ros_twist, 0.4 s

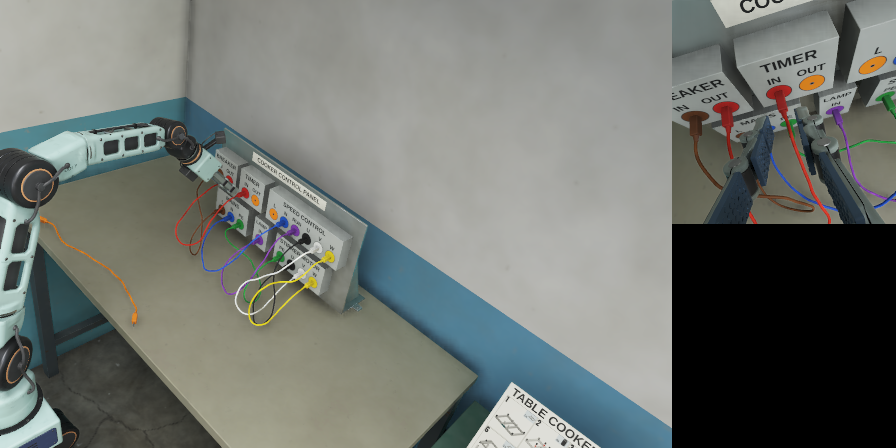R 690 128 231, 68 -2 -73, -3 -100 1, 26. Base. Camera -176 -845 1072, 68 47 -57, 66 -72 20

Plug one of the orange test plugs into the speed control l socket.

twist: {linear: {x: -0.131, y: 0.003, z: -0.010}, angular: {x: -0.02, y: -0.08, z: -0.67}}
gripper: {position: 0.026}
cmd_vel: {linear: {x: 0.000, y: 0.000}, angular: {z: 0.000}}
